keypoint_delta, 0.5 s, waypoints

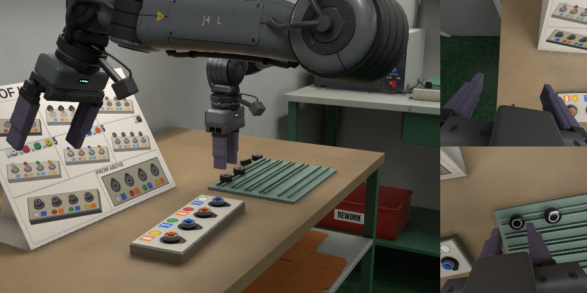R 13 366 1322, 0 100 0, 49 0 87, 41. L -250 202 852, -42 90 11, 58 18 80, 94. Base. Camera 430, 0 24 97, 100 0 0

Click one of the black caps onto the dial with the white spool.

R501511507500501500500500499 L500500500499500499500500499 B500500500
